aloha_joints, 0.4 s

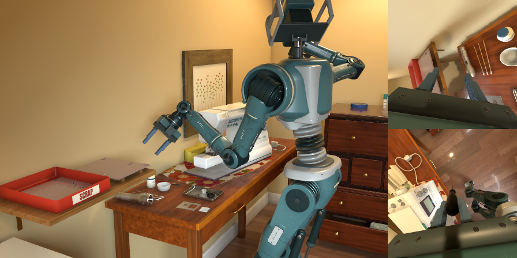R joints 79 111 -45 124 -66 115 -57, 213 -450 1184, 0 0 -100, -97 24 0, 25. L joints 26 -12 -6 98 -52 -98 -46, 529 274 974, 36 64 -68, -41 -54 -73, 61. Torso joints 450. Base. Camera -517 1449 1382, 57 -80 -21, -82 -58 -2
[0.446, -0.202, -0.101, 1.715, -0.912, -1.710, -0.812, 0.56, 1.370, 1.946, -0.790, 2.164, -1.148, 2.011, -0.989, 0.23, 0.450, 0.000, 0.000, 0.000]

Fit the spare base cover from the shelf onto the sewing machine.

[0.441, -0.193, -0.103, 1.800, -0.640, -1.789, -0.945, 0.64, 1.370, 1.945, -0.789, 2.164, -1.148, 2.013, -0.988, 0.00, 0.450, 0.000, 0.000, 0.000]
